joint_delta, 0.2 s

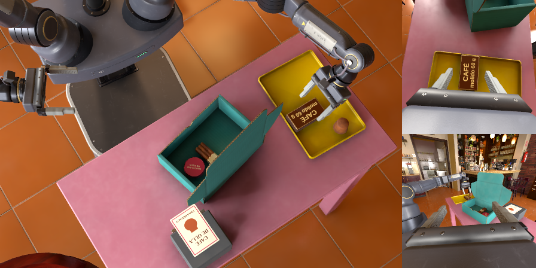R joints 41 -2 0 135 65 85 31, 320 -177 290, 42 90 -7, 90 -42 9, 110. L joints 48 74 86 32 114 -101 -98, 587 439 86, 5 -52 -86, -100 -10 0, 78. Torso joints 581. Base. Camera 1080 -129 1813, -31 13 -94, 44 90 -2

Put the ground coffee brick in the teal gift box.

L506511498512498513502496
